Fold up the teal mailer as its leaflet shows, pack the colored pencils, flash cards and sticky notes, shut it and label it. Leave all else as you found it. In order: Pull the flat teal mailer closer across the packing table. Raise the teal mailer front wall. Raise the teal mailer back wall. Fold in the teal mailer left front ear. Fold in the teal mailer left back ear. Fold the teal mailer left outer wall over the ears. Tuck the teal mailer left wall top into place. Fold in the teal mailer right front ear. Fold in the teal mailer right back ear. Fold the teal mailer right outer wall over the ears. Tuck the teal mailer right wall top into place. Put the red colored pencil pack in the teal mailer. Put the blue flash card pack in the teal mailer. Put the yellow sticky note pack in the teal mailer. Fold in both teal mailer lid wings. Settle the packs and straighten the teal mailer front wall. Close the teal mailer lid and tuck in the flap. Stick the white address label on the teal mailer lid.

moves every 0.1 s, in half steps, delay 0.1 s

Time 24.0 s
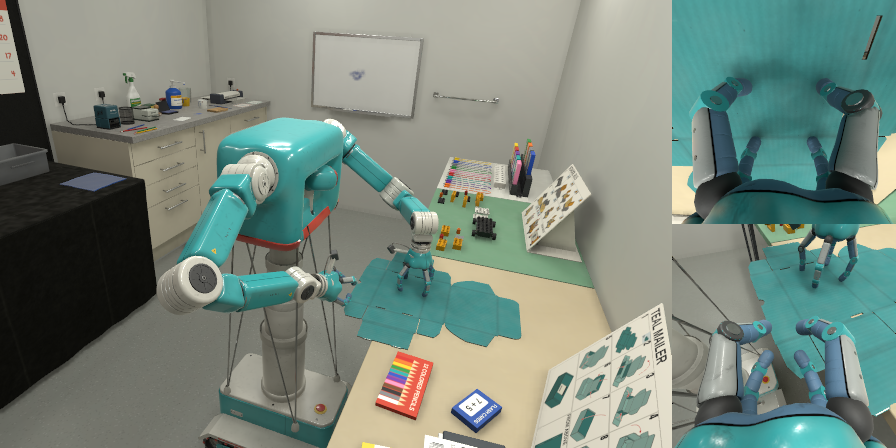C525 R516669505560542568533564431040t500473623i526500623m500526623r473500623e435622422 L573682532500600500457500591090t500552624i551500624m500449624r449500624e563633604

R491516539512512488500 L498508500
R493518541512510488500 L500512500
R495512528508508491500
R498502510 L500512502m500499500
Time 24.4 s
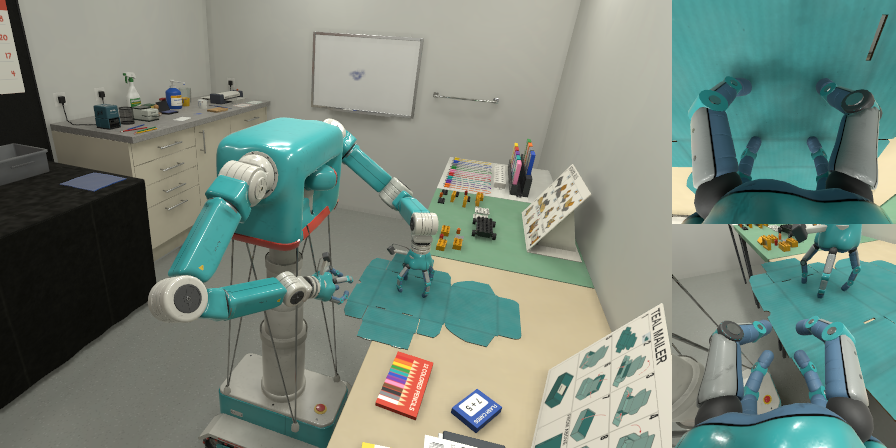C525 R515673512568531566534567434040t500473623i526500623m500526623r473500623e426636433 L573682532500600499457501590089t500552624i552500623m500449623r449500623e563634604

hold
Lm500498500
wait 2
R502498500
Lr499500500
Lm500497500
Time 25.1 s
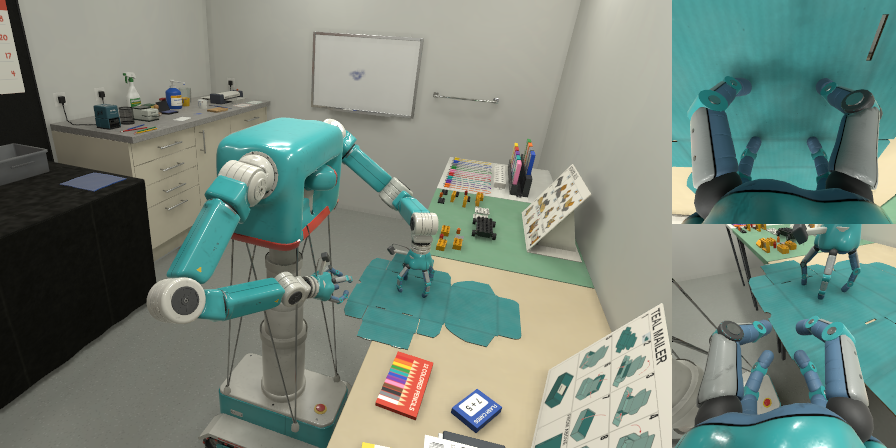C525 R515673513568531566534567434040t500473623i526500623m500526623r473500623e426636433 L574682532500600499457501590089t500552624i552500623m500449623r448500623e563634604

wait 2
R501516520502506498500 L498514502
R499536542505512497500 L498518502
R496546558505518495500 L498520502m500496501
R498548560505520495500 L500522502
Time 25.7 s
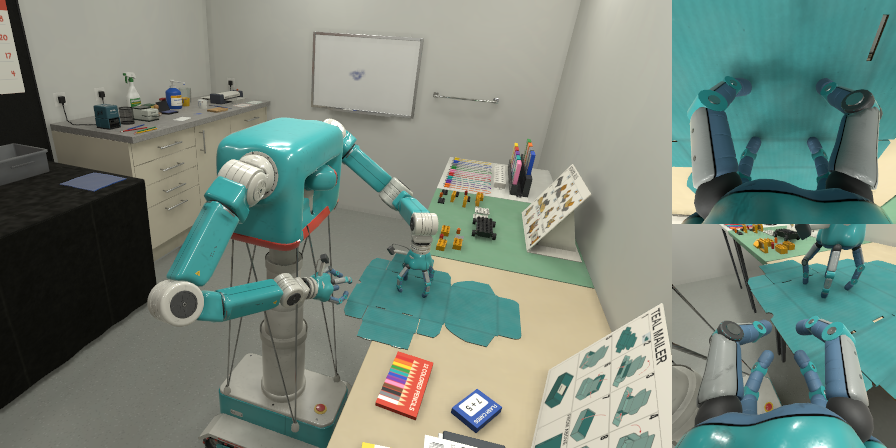C525 R515678519573528563531568433040t500473623i526500623m500526623r473500623e419647447 L573682532500600499457501590089t500552623i552500623m500449623r448500623e563634604

R499540551505516495500 Li500500501
R504528533503510496500
R521516510
R538502492
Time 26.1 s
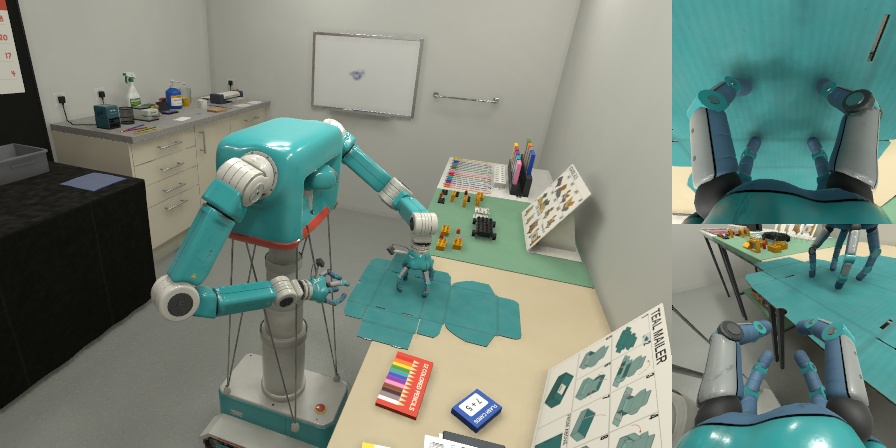C525 R516686529580524555526569432040t500473623i526500623m500526623r473500623e415655462 L573682532500600498457502590089t500552623i552500623m500449623r448500623e563634604

R541496485
R533492487 L500524502m500496500
R520478491 Lt500500499
R511464496500500502500
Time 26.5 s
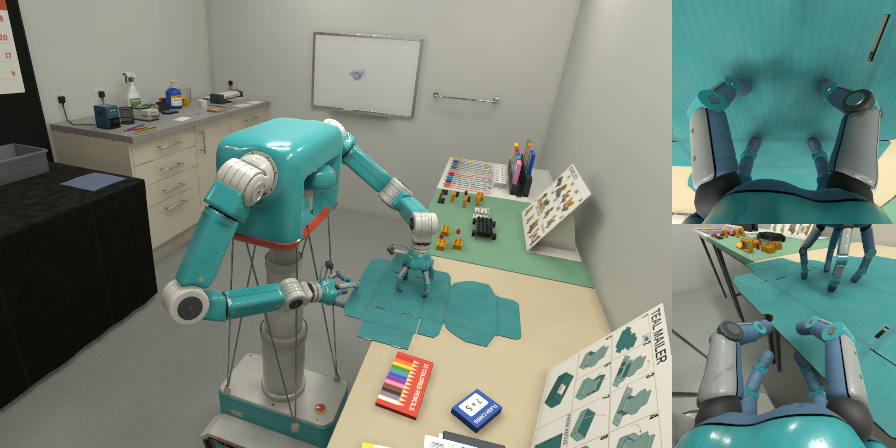C525 R523685526580524555526569432040t500473623i526500623m500526623r473500623e420656460 L573682532500600498457502590089t500552623i552500623m500449623r448500623e563634604

R509456497497500504500 Lr500500501
R513454496497500504500 Li500500502m500495501
R521454494497500504500e509506508 Lt500500501
R528456491497500504500m500496499e520510503 Lr501500501
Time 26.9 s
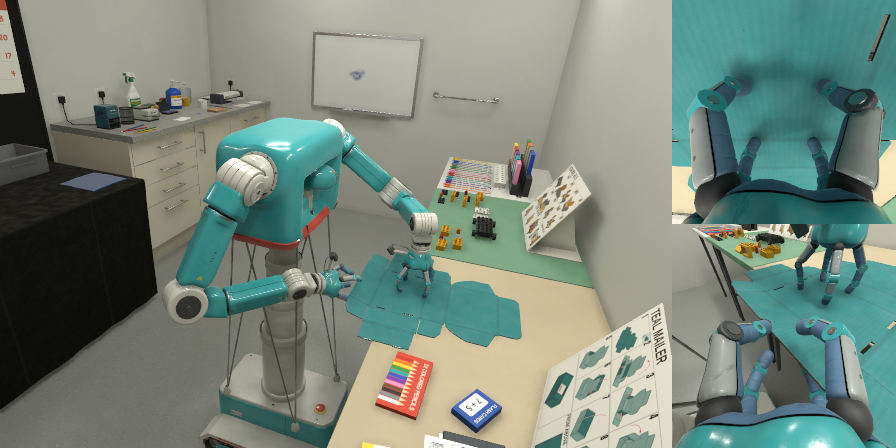C525 R525677526579528555524568431044t500473623i526500623m500530624r473500623e420657463 L573682532500600498457502590090t500552622i551500623m500448623r448500623e563634604

R537458488495500503500m500495499e530514501 Lm500496500
R541464487495500503500m500494498e539514499
R545472485498500502500e545512496
R549480484498500502500m500494498e550512492
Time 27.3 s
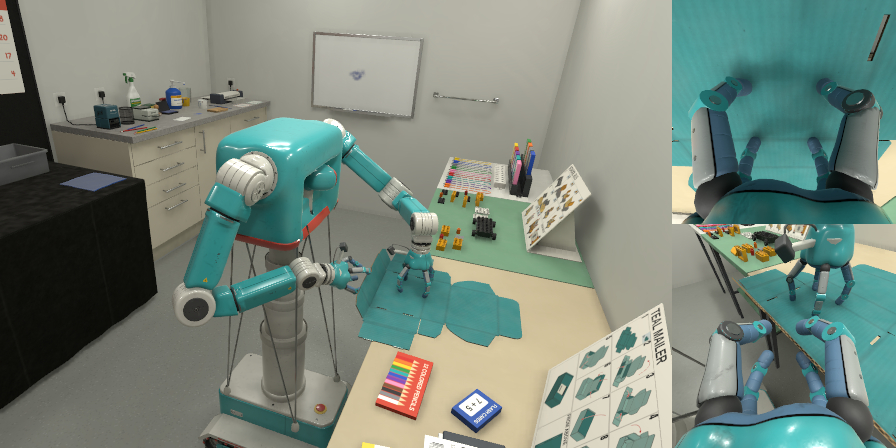C525 R532670523577532554521567429042t500473623i526500623m500528623r473500623e427660463 L574682532500600498457502590090t500552623i551500623m500448623r448500623e563634604

R551492485495500503500m500496499e552510491
R551500485495500503500m500498500e551508488
R547510486497500504500m500501501e547506488 Li501500502m500498500r502500501
R543518487497500504500e541502489
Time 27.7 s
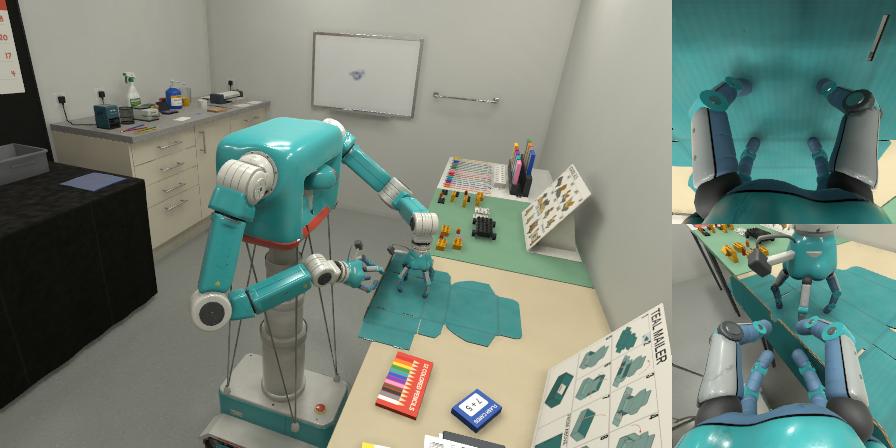C525 R541669520577536553519566428035t500473623i526500623m500522621r473500623e437662461 L573682532500600498457501590091t500552623i551500623m500447623r448500623e563634604

R532518489497500504500m500504502e530500491
R521514494498500502500m500505502e519500493 Li502500501m500499500
Rm500507502
Rm500508502
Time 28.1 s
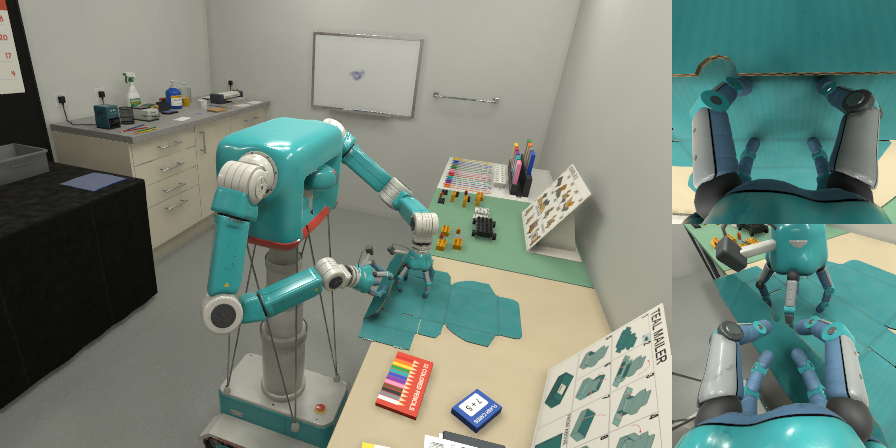C525 R546672518576538552518566427034t500473623i526500623m500521622r473500623e441662460 L574682532500600498457501590092t500552623i551500623m500447623r448500623e563634604

Rm500509503 Lm500500499
R504502499m500510503
R493494503500498498500m500511503 Lm500501500
R479484506503500496500m500511502 Lr503500501
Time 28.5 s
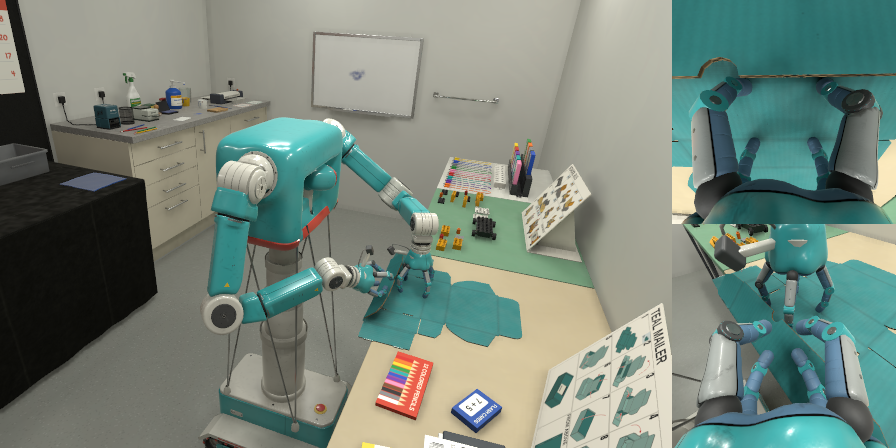C525 R546671519576538552518566427036t500473623i526500623m500523623r473500623e441662460 L574682532500600499457501590092t500552623i551500623m500447623r448500623e563634604

R462484510503500494500m500510501 Li502500501
R451490514503500494500m500508501 Lm500501500
R448496517505500495500
R449500512505498497500m500504501 Lm500502500
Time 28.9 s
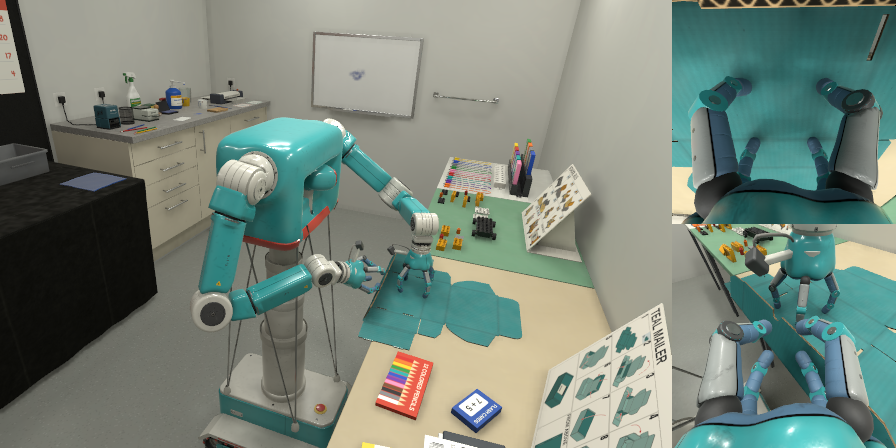C525 R537668522578534553520566428045t500473623i526500623m500531624r473500623e429661463 L574682532500600499457501590091t500552623i552500623m500447623r448500623e563634604

R449502479503488496500m500501500
R446502448503478496500m500496499
R454500437505476497500m500494499
R467500444502478498500m500494499
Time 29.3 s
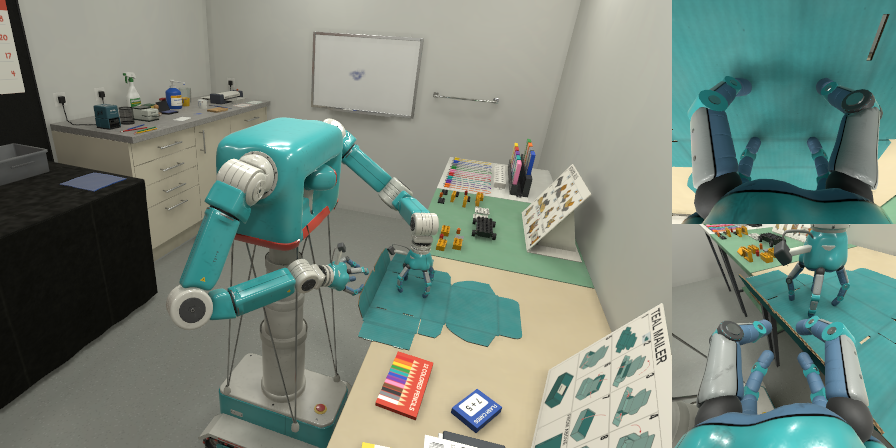C525 R524669516572530562530567432045t500473623i526500623m500532624r473500623e426644440 L574682532500600499457501590090t500552623i552500623m500448623r448500623e563634604

R474500449500482498500
R476502449500484498500 Lm500500501
R484502461500490500500e565404440
R495498481e526460478
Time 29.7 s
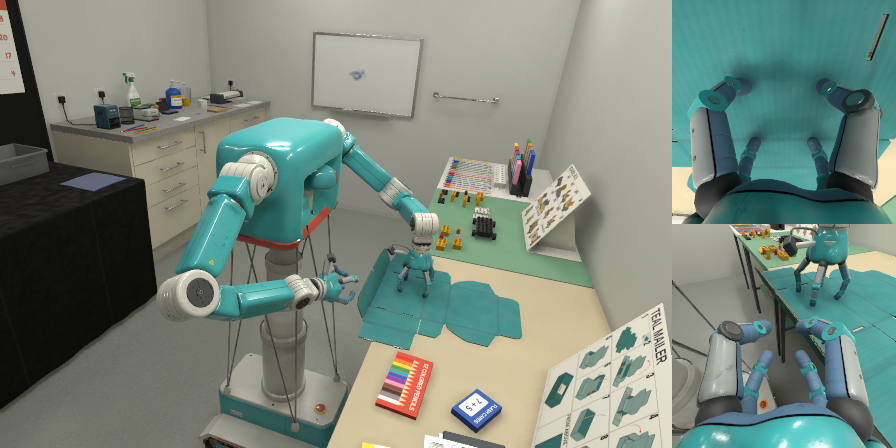C525 R518669505564529571539567437041t500473623i526500623m500527624r473500623e441619420 L574682532500600499457501590090t500552623i552500623m500448623r448500623e563634604

Re507492495
R500498500e502500500
hold
R502500498500498500500t500499500i502500500m500501500r499500500
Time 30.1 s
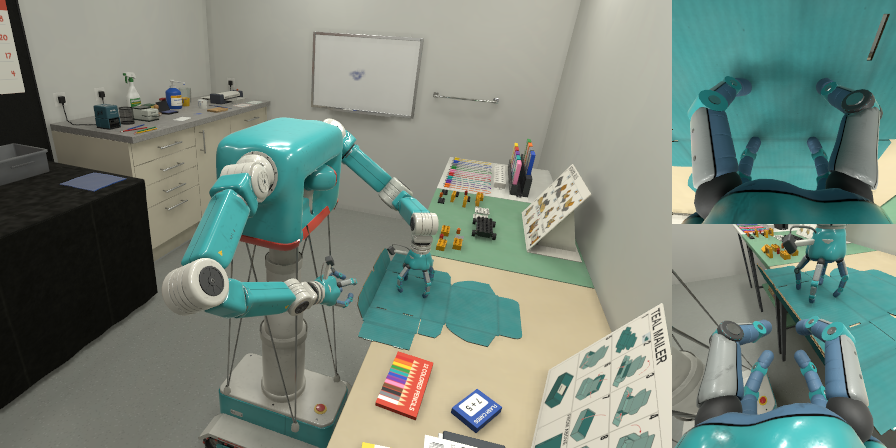C525 R518669504564529572539568438041t500473623i526500623m500527624r473500623e441618419 L574682532500600498457502590090t500552623i552500623m500448623r448500623e563634604

R500496467500496500500t500490500i510500500m500510500r490500500e521456483 L497514504
R497490424498492500500t500482500i518500500m500518500r482500500e534404469 L496500501504500501500
R499484398498488500500t500476500i525500500m500525500r475500500e537386472 L494490501
R507480388500484500500t500478500i523500500m500523500r477500500 L490482500500500498500r501500500
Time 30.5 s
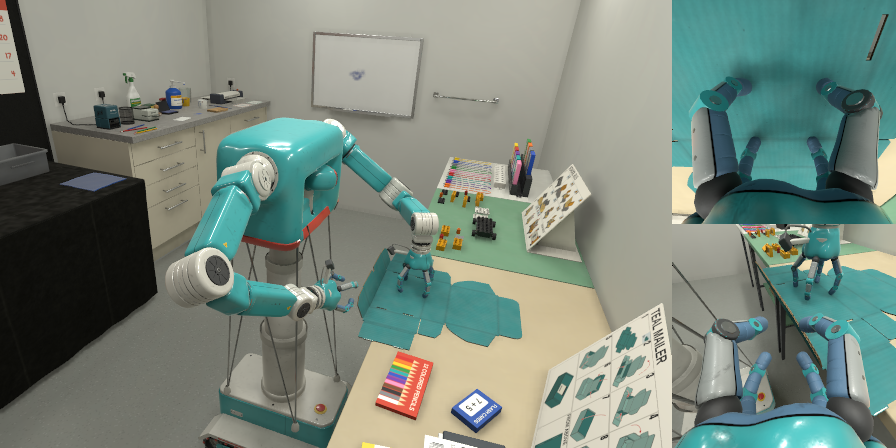C525 R517668493561529574542567439063t500461623i537500624m500538624r463500624e448601414 L573682532499600500457500590091t500552623i553500624m500448624r450500624e563634604

R529482404504484503500m500515499 L477480506496498487500i499500500r499500500
R562486436507488505500 L455488516492500474500i498500499m500500499r498500499
R592492461511492508500e584504504 L446494521491500470500
R614496465512492510500e612498511 L454496518490500474500
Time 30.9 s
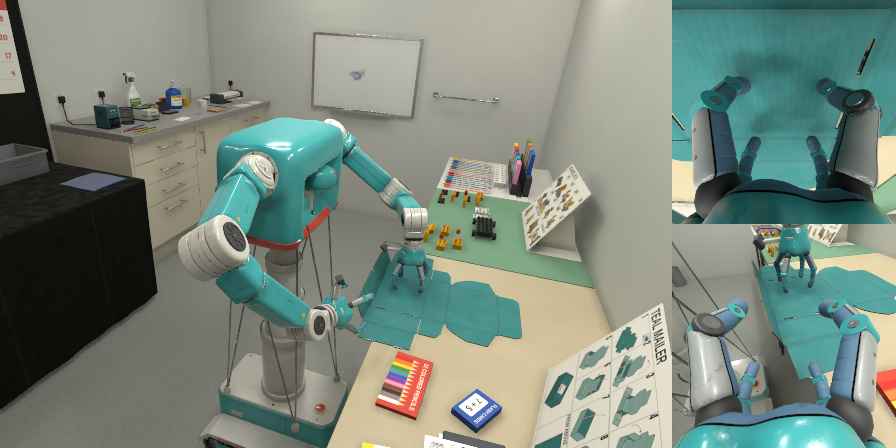C525 R527665474552528581546570446099t500443623i556500624m500556623r444500624e460594414 L567679534512599495457510590090t500552623i552500624m500448623r449500624e562637609

R618496464512494510500e632496525 L470500509495500483500
R609498466513498508500e634492537 L489506504499500494500
R599504481513500504500e626504548 L498508500
R589520501514502502500e619524561 L502516500
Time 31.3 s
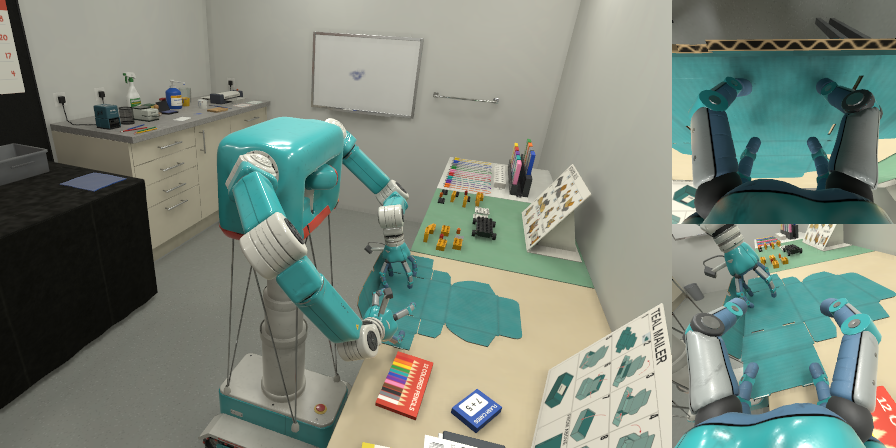C525 R551665467547522585543579456100t500443623i556500623m500556623r443500623e489593421 L562680536523597492458517589090t500552623i551500623m500448623r448500623e561639611

R576528517516504503500e606536569 L504514501
R565532525514504502500e593542575 L504512501
R543524522510502502500e564532562 L504508501i500500501
R518508511e527514529 Lm500500501
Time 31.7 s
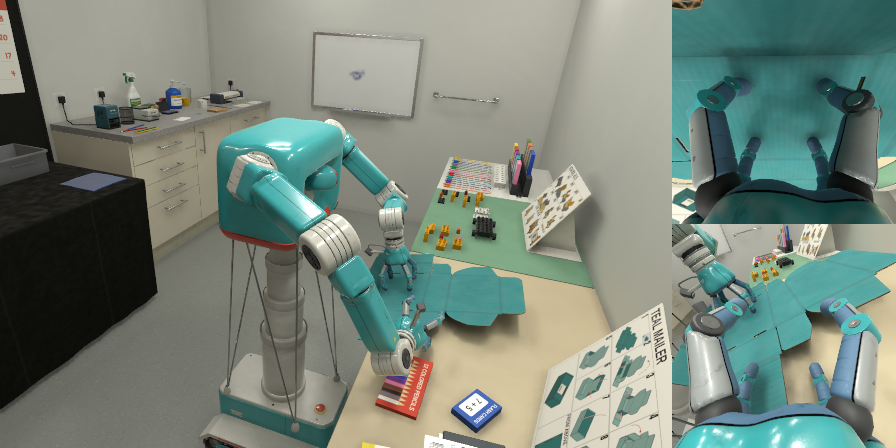C525 R567670471547514587541584464100t500443623i556500623m500556623r443500623e509601436 L562682536522597491458517589090t500552623i552500622m500448623r448500623e560639612

Re507504507 L502508500
hold
R500500500
hold
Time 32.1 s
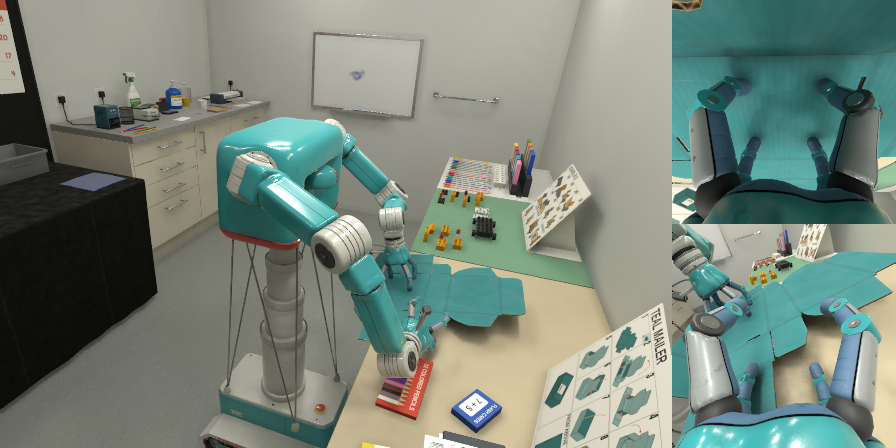C525 R568671471548513587541584465100t500443623i556500623m500556623r443500623e509601437 L562682536522597491458518589090t500552623i552500623m500448623r448500623e560639612

hold
Lt500500499
R501498504 Li500500502
R508500524500498500500
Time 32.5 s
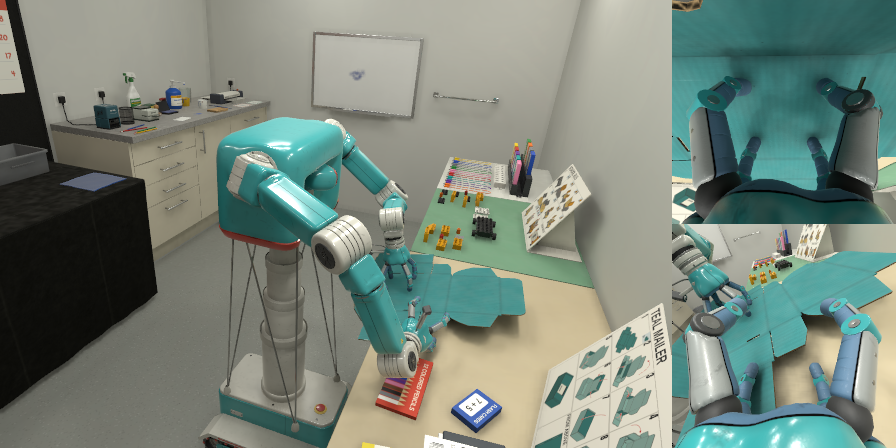C525 R568671471548513587541584465100t500443623i556500623m500556623r443500623e510601437 L562682536522597491458518589090t500552623i552500623m500448623r448500623e560639612

R518500548500496500500
R524498563500496500500e514506515
R525498567500496500500 Lt500500501i500500501
R521500565500496502500
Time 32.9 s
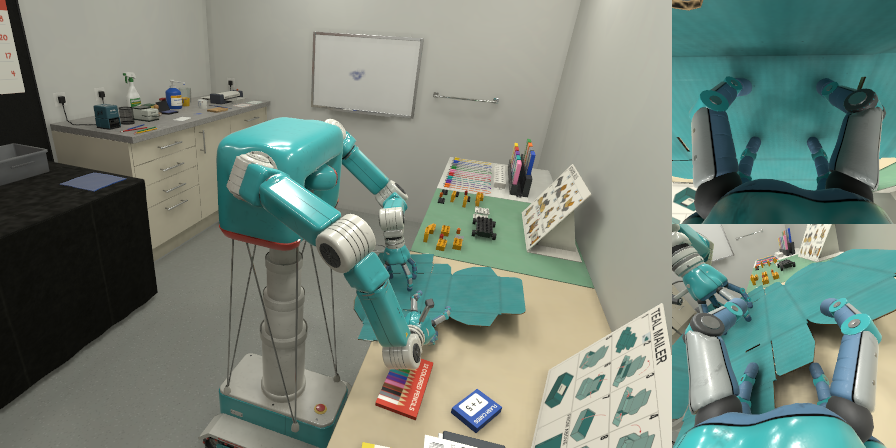C525 R572671482546513588542584466100t500443623i556500623m500556623r443500623e513602441 L562681536521597491458518589090t500552623i552500623m500448623r448500623e560639612

R520498560500496502500
R519496554502496500500
R516496545500496500500
R509496530498496498500 L504512499504498501500
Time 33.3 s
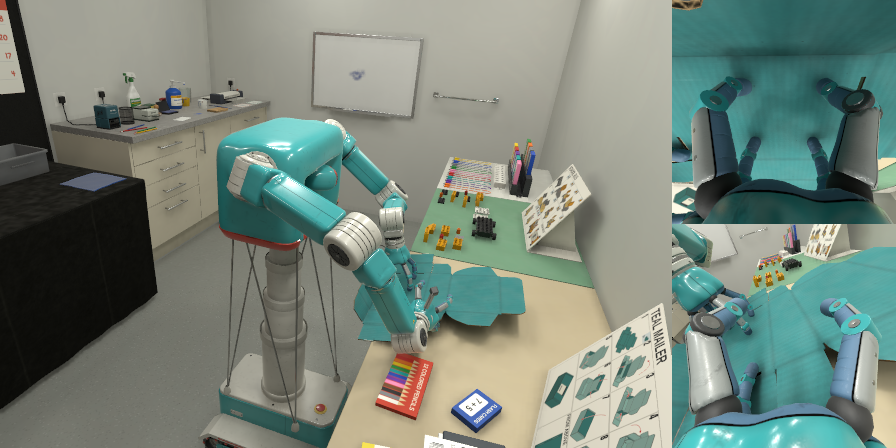C525 R577671495543513589542585468100t500443623i556500623m500556623r443500623e516603446 L562681536522597491458518589090t500552623i552500623m500448623r448500623e560639612

R501494520495498493500 L506514499507498507500
R495494517491498492500 L508518499509498516500
R489494514490498490500e492486486 L508522499511498520500m500499499
R486496512486500485500e484488477 L508524499511498520500
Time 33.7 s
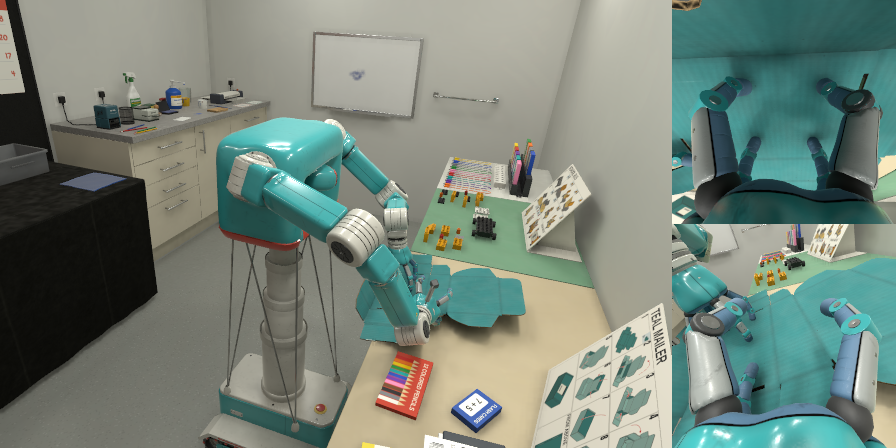C525 R577670498541517589546581463103t500443623i556500623m500559623r443500623e517600445 L563682535512599494458511590090t500552623i551500623m500449623r448500623e561639610

R484494509483502481500m500496501e482486475 L506526501511498520500r500500501
R486492512479504480500m500492502 L504528501509498516500
R486490512477504480500m500488503 L504528503508498512500m500499501
R486488510477504480500m500485503 Lr500500502
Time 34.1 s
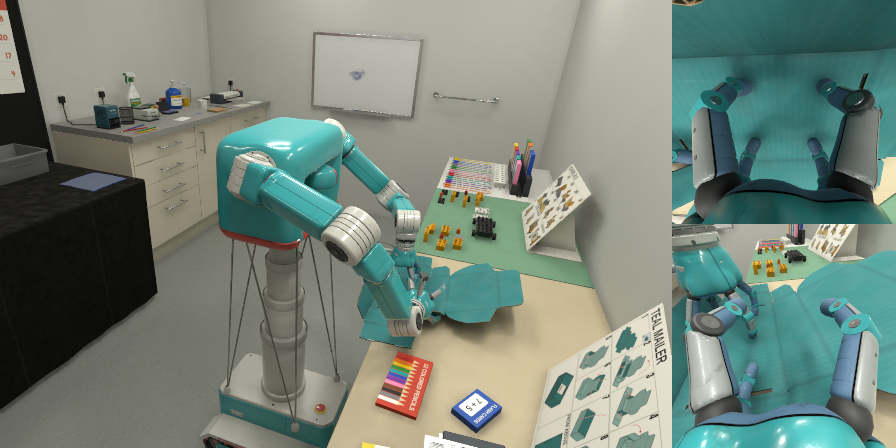C525 R574671501546523586555568452111t500443623i556500623m500567621r443500623e513597440 L563682535500600499457501590090t500552623i551500623m500448622r448500622e561637608

R484488509477504480500m500483503 Lm500499502
R482490509477504478500m500482502 Li501500500
R480490511477504478500m500482502 L502528502503498505500m500499502r500500502
R480490511479504478500m500483501 Lm500499502r500500502
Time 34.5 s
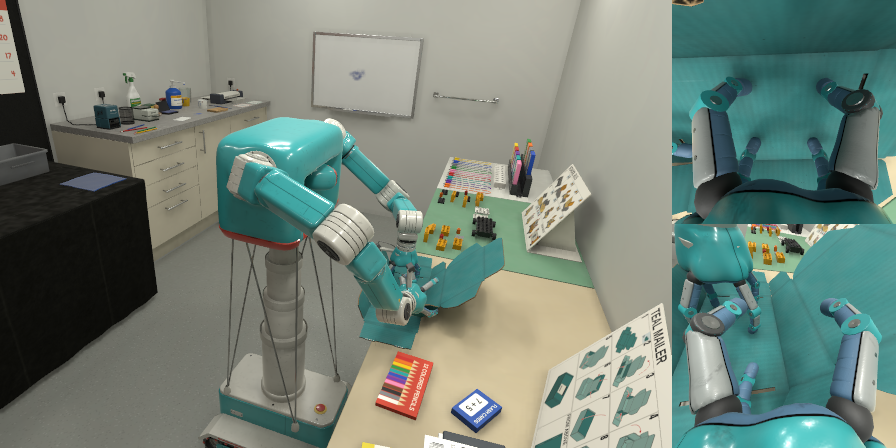C525 R570670503552530580562551440105t500443623i556500623m500561623r443500623e508596435 L563682535499600499457501590090t500552623i552500623m500449622r448500622e561638608

R478492510482504477500m500484501
R478494508486504477500
R480496509487504480500m500487501e471522481
R483502507489502484500e480520488 Lm500498502r501500503
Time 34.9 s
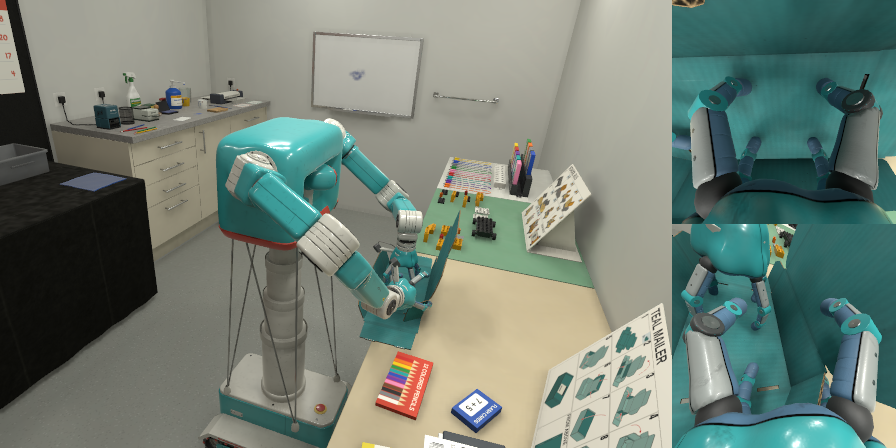C525 R566669505560530574567533433098t500443623i556500623m500554623r443500623e501600430 L563682535500600499457501590089t500552623i552500623m500449623r448500623e561638608

R485508505490500486500m500490501
R487518502493500491500m500492501 Lr501500502
R493524503m500493500 Lm500497501
R494528501m500493500
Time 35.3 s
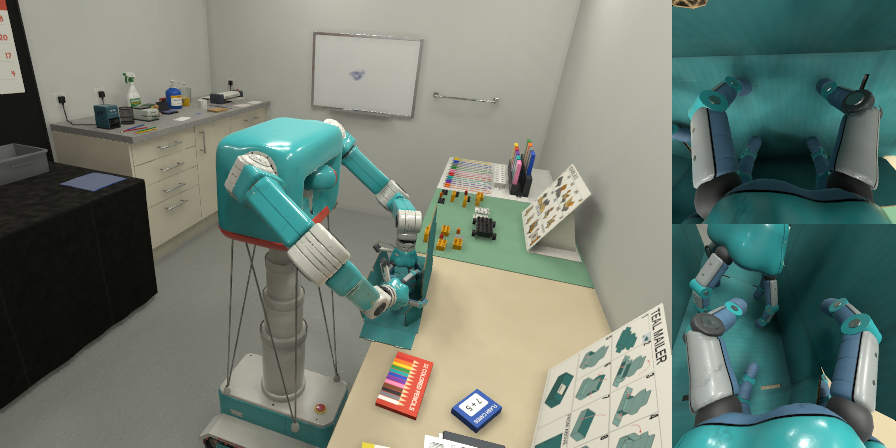C525 R564671506563529572569522431097t500443623i556500623m500553624r444500624e499604429 L563682535500600499456501590089t500552623i552500623m500449624r448500624e561638608

R494532501m500494500
R494532501m500495500r497500499
Rr495500499 Lm500496501
Rm500496501r493500499 Lm500496500
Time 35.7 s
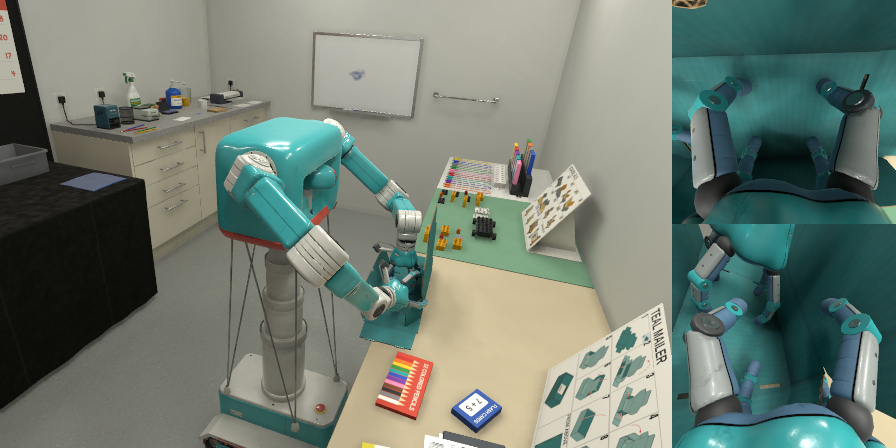C525 R564672506563530572570519431097t500443623i556500623m500553623r449500624e499604429 L563682535500600499456501590089t500552623i552500623m500449624r448500624e561638607

Rm500497501r491500499 Lr501500501
R494526501m500497501r490500498 Lm500495500r501500500
R496514499507498505500m500497501r489500498
R499502496508494503500m500498501r488500498 Li501500501m500495500
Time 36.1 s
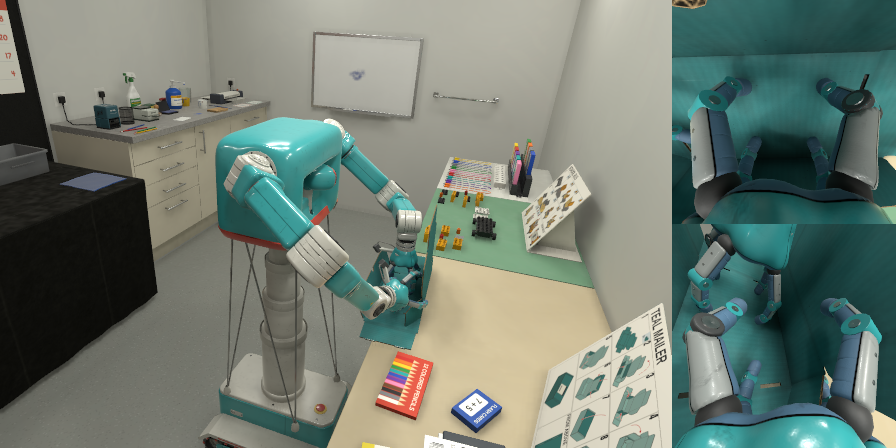C525 R564672506563531571570519431098t500443623i556500623m500554623r449500624e499604429 L563682535500600499456501590089t500552623i552500623m500449623r448500623e561638607

R501498494509496506500r488500498
R503498494509498508500r489500498
R503502494508500510500m500499500r492500498
R501508494508504510500r493500498 Lm500494500
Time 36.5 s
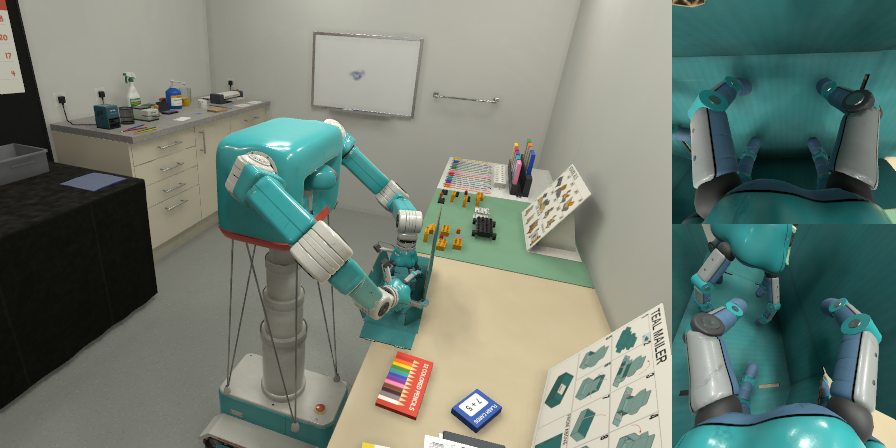C525 R564671505559531574571524434099t500443623i556500623m500555624r441500623e501601430 L563682535499600498456501590089t500552623i552500623m500449623r448500623e561638608

R499516496r495500498
R496524497
R496528497m500500499r494500499
R496530499
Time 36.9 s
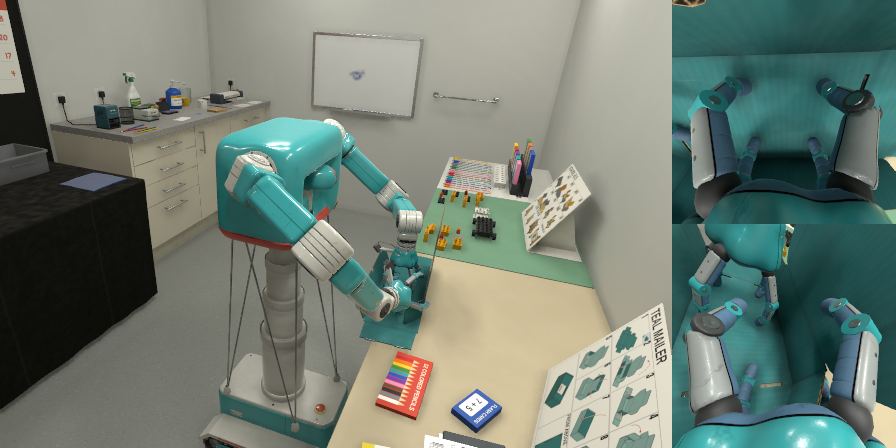C525 R564672505560530574569528433100t500443623i556500623m500556624r446500623e501602430 L563682535499600499456501590089t500552623i552500623m500449623r448500623e561638607

R498528500m500499500
Rr486500498 Lm500493501r502500502
Rr483500498
Rr481500497
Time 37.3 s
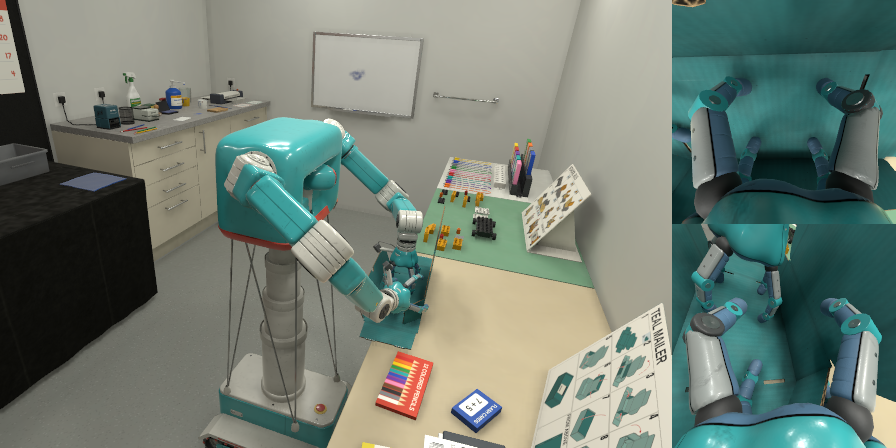C525 R564673504559532574569529433102t500443623i556500623m500558623r451500624e501602430 L563682535499600499456501590089t500552623i552500623m500449623r448500623e561638607

Rr479500497 L503524505
Rr478500496 L503504509504498503500
Rm500496500r477500495 L504480515m500492500
R500522502r476500495 L506454523502496500500e527468519
Rr475500494 L507436532498494500500m500503499r499500499e545446534
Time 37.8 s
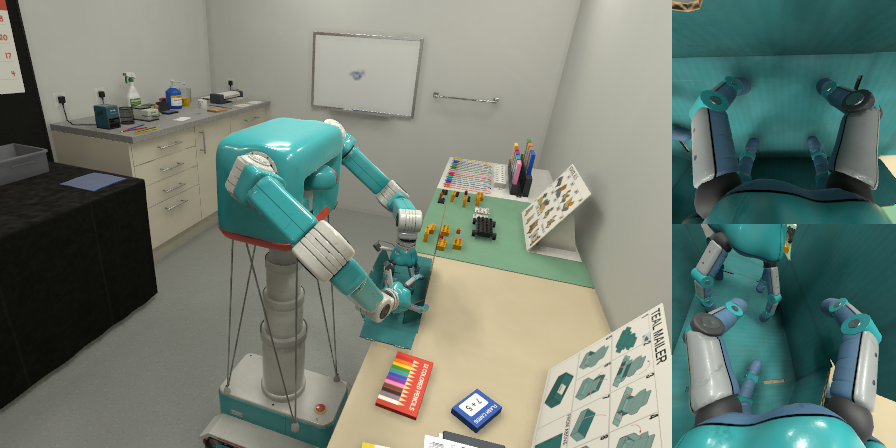C525 R564673504559532574568529433102t500443623i556500623m500558623r450500624e501601430 L563679537499600500455500589096t500552623i553500624m500443624r449500624e563635610

Rm500496501r474500494 L514438549491490503500i499500500m500506500e540454564
Rr473500493 L519446568483484507500e520480595
Rr472500492 L521456581474474512500i499500499m500503500
Rm500495501r471500492 L521468591467464515500
